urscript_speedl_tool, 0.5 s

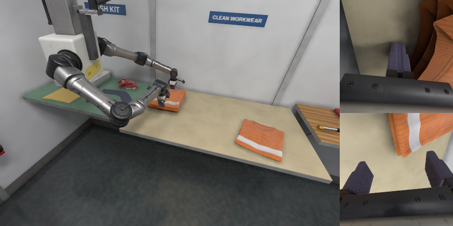R -11 583 1022, 15 82 55, 20 -57 79, 94. L 66 737 1484, 0 100 -1, -28 -1 -96, 0. Base. Camera 1555, 3 57 82, 100 -5 0

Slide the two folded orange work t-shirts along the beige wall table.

speedl(in_tool([0.000, 0.000, 0.000, 0.00, 0.00, 0.00]), a=5) # right
rq_move(0) # right
speedl(in_tool([0.000, 0.000, 0.000, 0.00, 0.00, 0.00]), a=5) # left
rq_move(255) # left
set_base([-0.005, -0.021, 0.000])
